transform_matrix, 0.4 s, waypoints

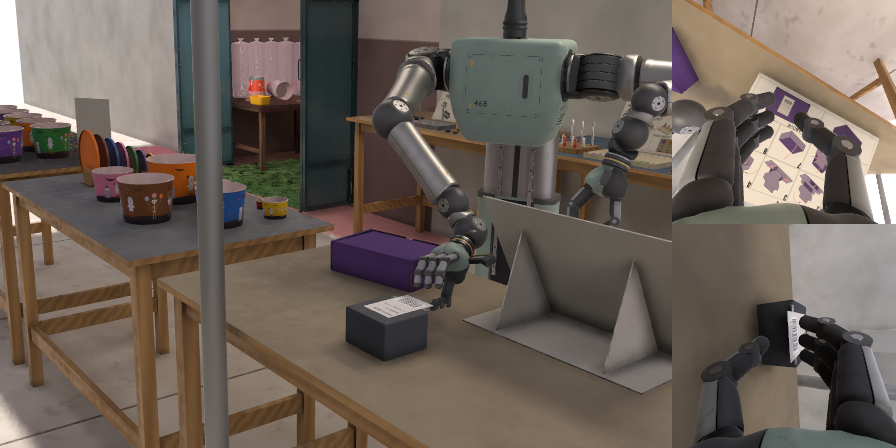R 755 61 81, 95 -1 -32, 31 -15 94, 34, tips 0 -27 145, 23 26 146, 0 25 147, -23 26 146. L 441 295 170, 37 -26 -89, 9 97 -24, 22, tips 0 21 145, 23 -19 146, 0 -19 146, -23 -19 146. Base. Camera 2204 588 625, -86 -44 -25, -46 89 1
right matrix: 0.057 0.311 0.949 0.755 0.989 -0.146 -0.012 0.061 0.134 0.939 -0.316 0.081; gripper: 0.034; thumb: 0.000 -0.027 0.145; index: 0.023 0.026 0.146; middle: 0.000 0.025 0.147; ring: -0.023 0.026 0.146
left matrix: -0.926 0.089 0.366 0.441 -0.010 0.966 -0.260 0.295 -0.376 -0.244 -0.894 0.170; gripper: 0.022; thumb: 0.000 0.021 0.145; index: 0.023 -0.019 0.146; middle: 0.000 -0.019 0.146; ring: -0.023 -0.019 0.146
base: 0.000 0.000 0.000

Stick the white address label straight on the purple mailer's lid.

right matrix: 0.059 0.311 0.948 0.787 0.990 -0.144 -0.014 0.044 0.132 0.939 -0.317 0.080; gripper: 0.017; thumb: 0.000 -0.019 0.145; index: 0.023 0.019 0.146; middle: 0.000 0.015 0.147; ring: -0.023 0.017 0.146
left matrix: -0.927 0.089 0.365 0.441 -0.010 0.966 -0.260 0.295 -0.376 -0.245 -0.894 0.170; thumb: 0.000 0.021 0.144; index: 0.023 -0.018 0.147; middle: 0.000 -0.018 0.147
